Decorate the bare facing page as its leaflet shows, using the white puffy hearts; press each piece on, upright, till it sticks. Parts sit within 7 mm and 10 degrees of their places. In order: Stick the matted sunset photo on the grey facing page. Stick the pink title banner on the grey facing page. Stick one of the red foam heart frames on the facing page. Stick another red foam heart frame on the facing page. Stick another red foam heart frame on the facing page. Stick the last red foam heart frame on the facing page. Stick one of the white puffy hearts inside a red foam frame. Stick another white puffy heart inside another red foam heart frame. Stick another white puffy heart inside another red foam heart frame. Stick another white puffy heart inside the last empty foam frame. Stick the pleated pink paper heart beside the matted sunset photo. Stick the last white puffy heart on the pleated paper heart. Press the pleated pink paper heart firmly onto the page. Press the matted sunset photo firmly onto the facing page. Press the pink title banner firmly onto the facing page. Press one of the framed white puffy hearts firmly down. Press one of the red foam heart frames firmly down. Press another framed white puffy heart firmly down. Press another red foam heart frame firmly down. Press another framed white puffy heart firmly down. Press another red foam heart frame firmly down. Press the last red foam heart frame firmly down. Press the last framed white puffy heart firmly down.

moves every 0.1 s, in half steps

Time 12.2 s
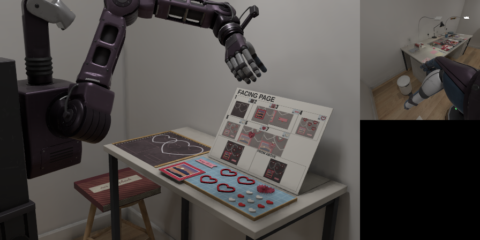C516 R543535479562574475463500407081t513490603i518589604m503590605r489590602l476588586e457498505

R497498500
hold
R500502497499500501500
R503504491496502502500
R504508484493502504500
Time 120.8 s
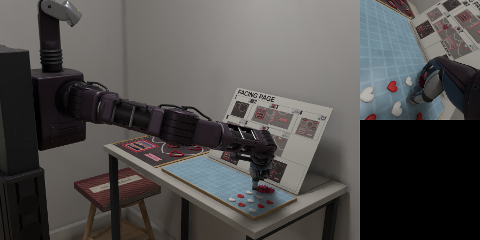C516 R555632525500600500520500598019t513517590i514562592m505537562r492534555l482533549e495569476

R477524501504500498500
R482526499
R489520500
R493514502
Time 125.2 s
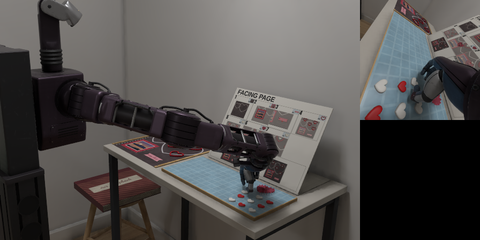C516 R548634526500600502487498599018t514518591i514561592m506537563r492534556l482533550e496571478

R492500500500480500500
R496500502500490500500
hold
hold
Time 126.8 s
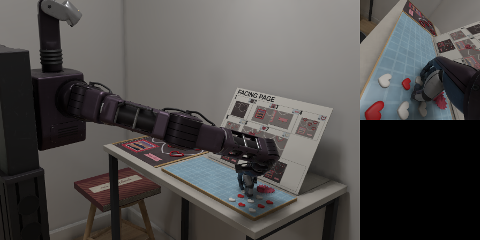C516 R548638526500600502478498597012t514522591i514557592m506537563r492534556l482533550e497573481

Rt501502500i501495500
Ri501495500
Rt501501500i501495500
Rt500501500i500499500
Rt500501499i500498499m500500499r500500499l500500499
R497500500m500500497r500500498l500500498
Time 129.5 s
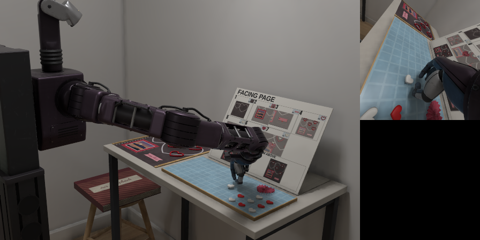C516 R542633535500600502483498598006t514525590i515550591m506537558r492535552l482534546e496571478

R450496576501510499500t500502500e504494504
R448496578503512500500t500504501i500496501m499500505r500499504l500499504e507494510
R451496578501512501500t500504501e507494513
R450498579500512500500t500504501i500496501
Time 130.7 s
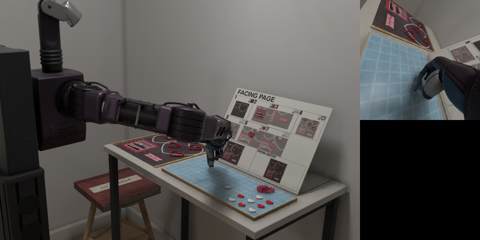C516 R524632565500600502499498600000t514533591i516544592m505537562r492534555l482533550e499569483

R516494463500526500500t500487500i498514500
R520494453500532500500t499488501i498514500
R523496450500534500500t500492501
R523498450500536500500t500496500
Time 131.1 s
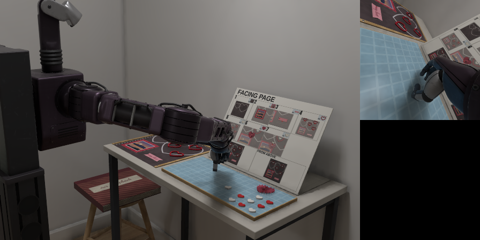C516 R528631556500600502521498598014t514521591i514558592m505537562r492534555l482533550e495568476

R523498450500536500500t500499499
R523498450500536500500
R523500450500536500500
R523502450499536499500
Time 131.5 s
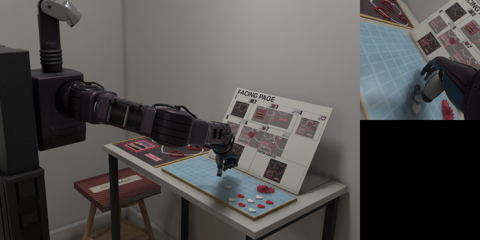C516 R533631545500600502545498589016t514520590i514559592m505537562r492534555l482533550e490567469

R523504450499536499500
R523506450500536500500
R521506454500532500500
R519506460500528500500
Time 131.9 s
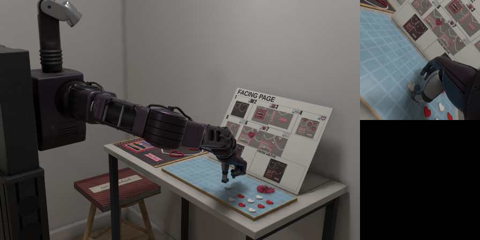C516 R538632534501600502566498575016t514520590i514559592m505537562r492534555l482533550e486567464

R511504474499520499500
R504502490
hold
hold
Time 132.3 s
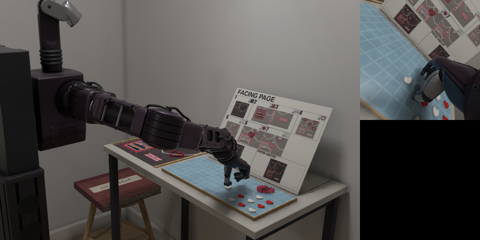C516 R540633531501600501573498569016t514520590i514559592m505537562r492534555l482533550e485567463

hold
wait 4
R489510509
R482520513500498500500
R483524512
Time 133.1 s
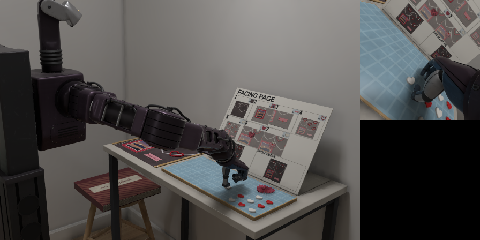C516 R538635532501600501572498569016t514520590i514559592m505537562r492534555l482533550e486567464

R490520507
R494514503
R499508501
hold
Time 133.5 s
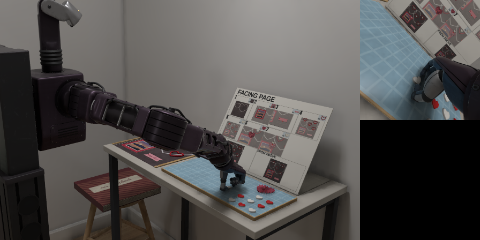C516 R537638533501600501572498570016t514520590i514559592m505537562r492534555l482533550e486567465

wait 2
Rt501505500i501495500
hold
Ri501495500
Ri500495500
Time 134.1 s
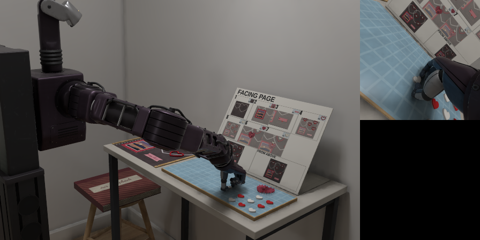C516 R537638533501600501572498570010t515524590i515555592m505537562r492534555l482533550e487567465

Rt500501500i500495500
Rt499497500i500495500
Rt499498499i500500499
Rt500498500i500500499m500500499r500500499l501500499
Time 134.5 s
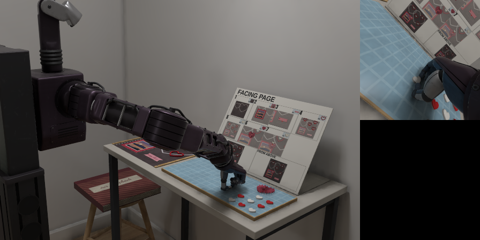C516 R537638533501600501572498570009t514523590i515553592m505537562r492534555l482533550e487567465

hold
Rt500500501i500499500
Rt500501500m500500499l500500499
Rr500500499
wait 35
R497496500
R496494502
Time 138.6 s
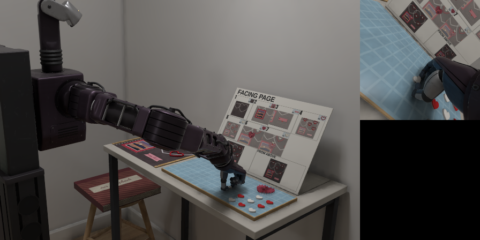C516 R537638533501600501572498570009t514524590i515553592m505537561r492533554l482533548e486567465

R493492510
R488490519500504500500i500498500
R478494535500512500500
R470498549500522500500t500505500i500495500m500500502r500500502l500500502
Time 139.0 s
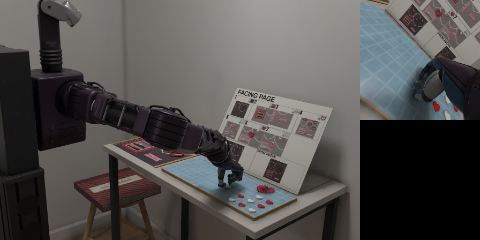C516 R535637536501600501574498567008t514524590i515551592m505537560r492533554l482533548e487568466

R464500565500530500500i500495500
R461498573500534500500i501495500
R458498579500534500500t500503500i501495500e544510564
R460500575500532500500i501495499
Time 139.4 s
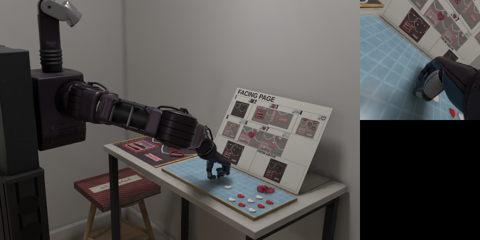C516 R527637551501600501588498548000t514528590i516546592m505536562r492533556l482533550e495570476

R476498546501520499500t500503500
Rt500504500
Rt500504500
Rt500504500
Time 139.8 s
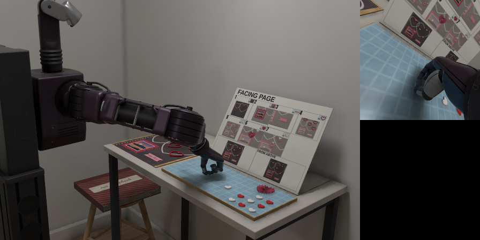C516 R524637556502600502592498540000t514532591i516543591m505537562r492533556l482533550e498571482

Rt500505500
R499498501
R503492491t500499500i499503500
R508484480t500491501i498510501
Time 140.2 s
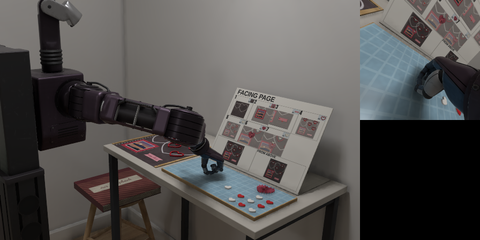C516 R524636556502600501591498540000t514534591i516544592m505537562r492533556l482533550e498571481

R518480467500488500500t500485500i498515500
R527482457500476500500t500485500i499514500
R533488448500468500500i499509499
R532494445500466500500t500496499
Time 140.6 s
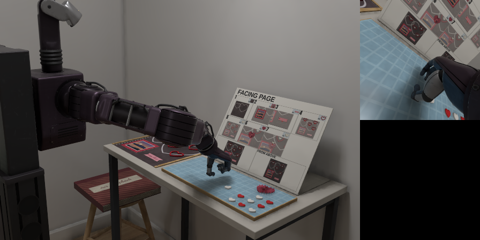C516 R529633549501600501586498550015t514520591i514559592m505537562r492533556l482533550e492568472

R535498442499466499500
R537504441499466499500
R532508445500472500500
R524508457500478500500
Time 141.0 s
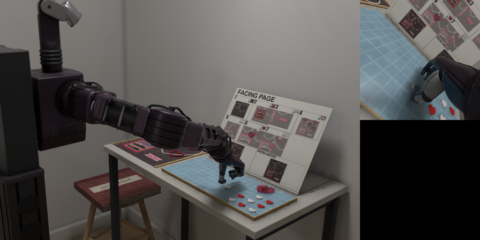C516 R536634536501600501572498569018t514518591i514561591m505537562r492533556l482533550e486567465

R514504477
R504500493
R499500501499498499500
hold
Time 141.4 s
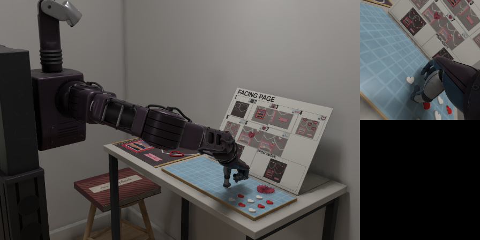C516 R539634532501600501566498575018t514518591i514561591m505537562r492533556l482533550e486567464

hold
R490508505500502500500
R486516509500504500500
R487518507
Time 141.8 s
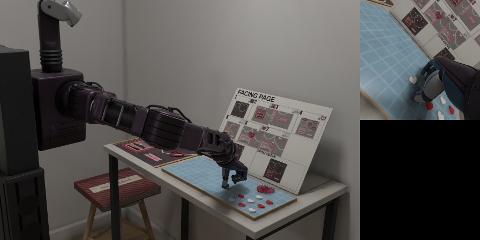C516 R538636532501600501567498574018t514518591i514561591m505537562r492533556l482533550e486567464

R493514504
R497510503
R499506501
hold
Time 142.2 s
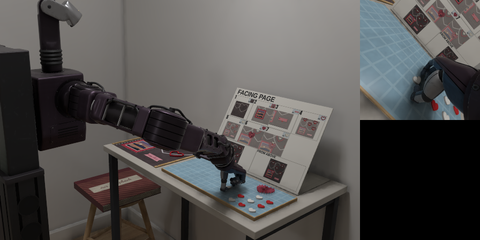C516 R537638533502600501567498574018t514518591i514561591m505537562r492533556l482533550e487567465

hold
Rt500505500i500495500
hold
hold
Ri501495500
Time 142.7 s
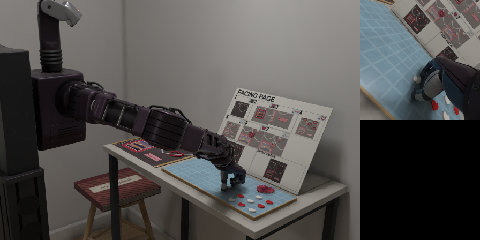C516 R537638533501600501567498574012t514522590i514557591m505537562r492533556l482533550e487567465

Ri501495500
Rt501501500
Rt500502500i500495500
Rt500503500i500495500
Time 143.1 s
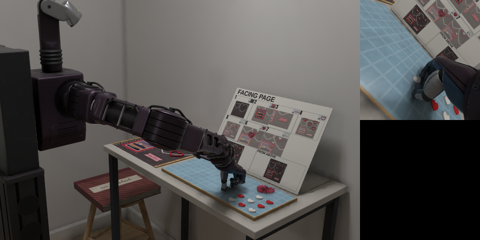C516 R537638533502600501567498574008t514524591i515552592m505537562r492533556l482533550e487567465

Rt500500499i500499499
Rt501503498i501497498m500500498r500500498l500500498
Rm500500497
Rt501504499i501496498r500500497l501500498
R497498503m500500497l501500498
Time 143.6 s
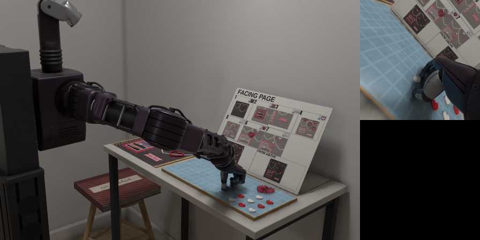C516 R537638533501600501567498574007t515525590i515552591m505537560r492533554l482533549e486567465

Rt500503499m500500497r500500498
R497496503r500500498l500500498
R499492501m500500497r500500498l500500498
R499492501t500504499i500496499r500500498
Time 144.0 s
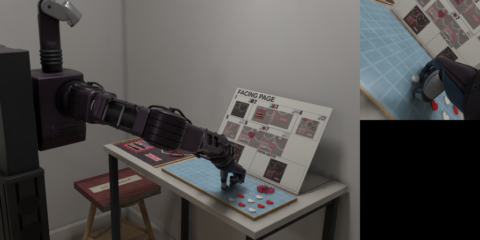C516 R537638533501600501567498574006t514525590i515551591m505537557r492533552l483533547e486567465

R499494501m500500498r500501498l500501498
Rm500501498
Ri501495498
hold
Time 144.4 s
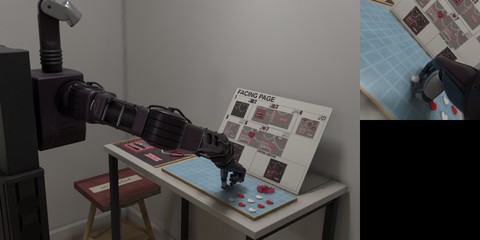C516 R537637533501600501567498574006t514525591i515551592m505537554r492534549l482534545e486567464

Rt501505498r499501499l500501499
R497500503
R496500507
R493500510
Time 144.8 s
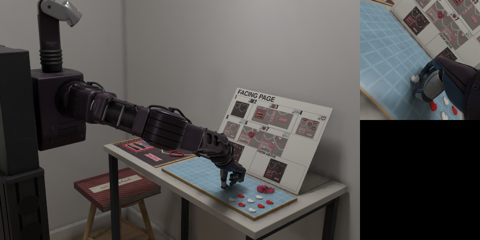C516 R537637533502600501567498574007t515525591i515551592m505538554r491535548l482535544e486567465

R491498516
R489498520
R488500522
R488500522
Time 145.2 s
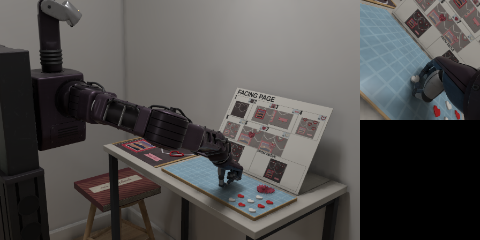C516 R535637537502600501567498574007t515525591i515551592m505538554r491535548l482535544e487568466

R488500522
R488500522
R488500522
R491500516
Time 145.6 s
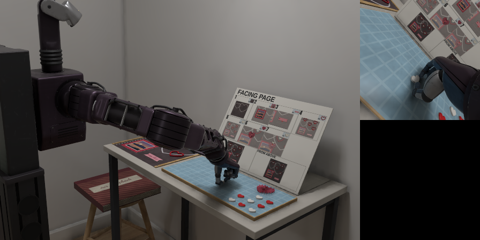C516 R533637541502600501567498574007t515525591i515551592m505538554r491535548l482535544e489568468

hold
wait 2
R499498501
R497498503
R493500510500504500500
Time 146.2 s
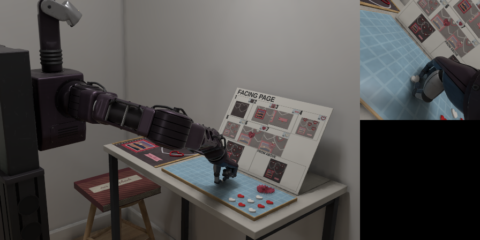C516 R532637542502600501568498574007t515525591i515551592m505538554r491535548l482535544e489568468

R489500517500510500500
R487500526500514500500
R482498533500518500500
R478498540500522500500
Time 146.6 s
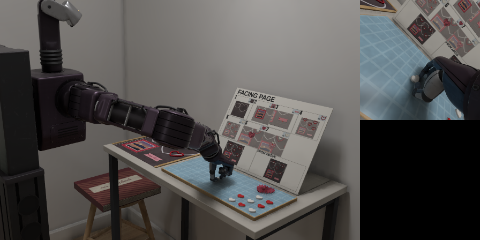C516 R529637548501600501575498566003t515527590i516548590m505538554r491535548l482535544e492569471

R476498546500526500500
R472498553501530499500i500498500e530508547
R469498556500532500500t500502502i500498502m500499509r500499507l500498506e533508559
R469498559499534499500t499502502i500498502e534512571
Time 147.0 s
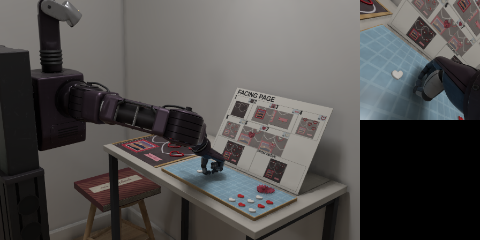C516 R524637557502600501586498550000t515530589i516546590m505537555r491535549l482534545e497571481

R469500559499534499500t499503501i500497501
R468498557500532500500t499504500i500497500
R480498536t500504500
R492500512500506500500t500504500
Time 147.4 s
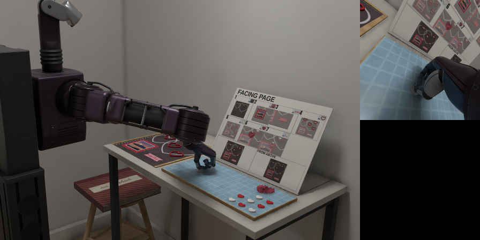C516 R519637568502600501595498532000t514534591i516544592m505536562r491534555l482533550e503574494

Rt500501499i500498499
Rt501502498i501496498m500500498r500500499l501500499
Rm500500497r500500497l501500498
R499496501t501501499i501497498m500500498r500500498
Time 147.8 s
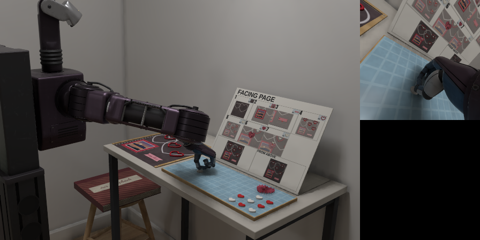C516 R519637568502600501595498531000t515534590i516542592m505537560r491534554l482533548e503574495

R499488501t500496500i499505500l500500499
R496482499500496500500t499489501i498514500m500500502r500500502l500500501
R494482494500484500500t499486501i498517500
R493484490500474500500t499488502i498513500
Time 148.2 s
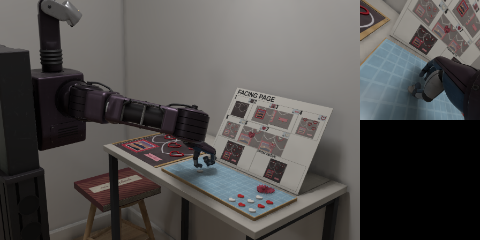C516 R518634567502600501592498538011t514523591i515556591m505536562r491534555l482533549e502573493

R491490489500468500500t500493500m500500501r500500501l500500501
R491496489500468500500l500500501
R490504490500470500500
R491506492500474500500t500500499
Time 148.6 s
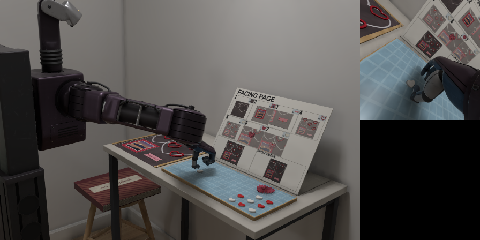C516 R517634565502600501582498558017t514518591i514560592m505536562r491534555l482533550e500571486

hold
hold
hold
R494510503500514500500
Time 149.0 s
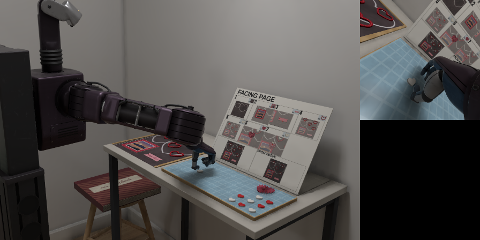C516 R517634564502600501580498560017t514519590i514560592m505536562r491534555l482533550e499571484

R490518505500524500500
R492520506500520500500
R494516503
R497510500
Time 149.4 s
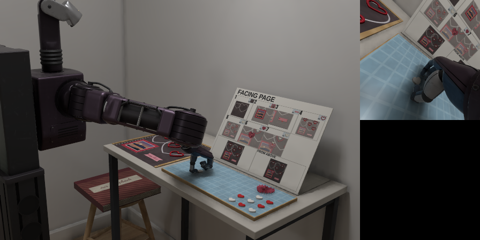C516 R515638565502600501586498551017t514519590i514560592m505536562r491534555l482533550e500574487

R497506500
hold
hold
Rt501505500i501495500
hold
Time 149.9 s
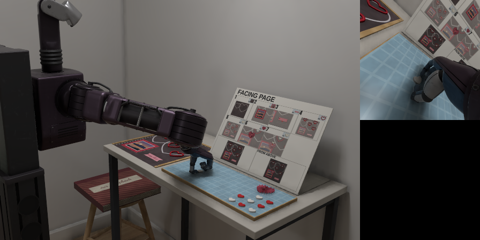C516 R515639565502600501586498551014t514520590i514558591m505536562r491534555l482533550e500574488

R499500501
Ri500495500
Rt500501500i500495500
Rt500502500
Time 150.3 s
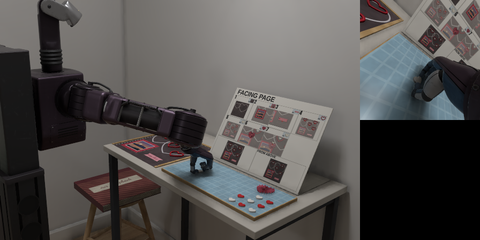C516 R515639565502600501586498551008t515523590i515553591m505536562r491534555l482533550e500574488

Rt500499500i500500501
Rt500501499i501498499m500500499r500500499l500500499
Rt500503498i501497498m500500497r500500497l501500498
Rt500503499
R499498501t500503499i500495498m500500497l501500498
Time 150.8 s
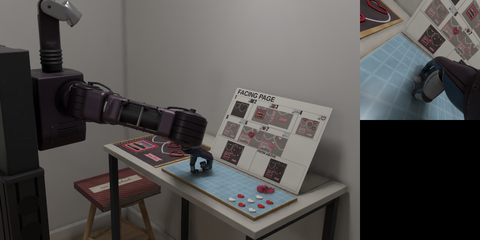C516 R515639565502600501586498551008t515524590i515553591m505536560r491534553l482533548e500574488

R499496501m500500497r500500498l500500498
R499494501t500503499r500500498
R499494501m500500497r500500498l500500498
R499492501
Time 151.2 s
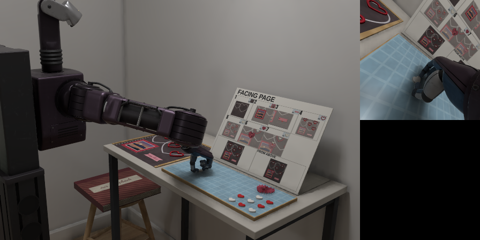C516 R515638565502600501586498551007t515524590i515552591m505537556r492534551l482533546e500574487

Rt500504499i501496499m500500498r500501498l500501498
R497498500
hold
hold
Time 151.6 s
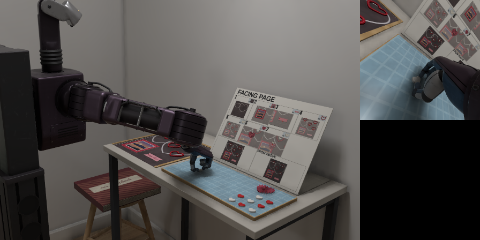C516 R515637565502600501586498551007t515524591i515551592m505537555r492535549l482534544e500574487

Rt500504498m500501499r500501499l500501499
hold
hold
R497498506500504500500
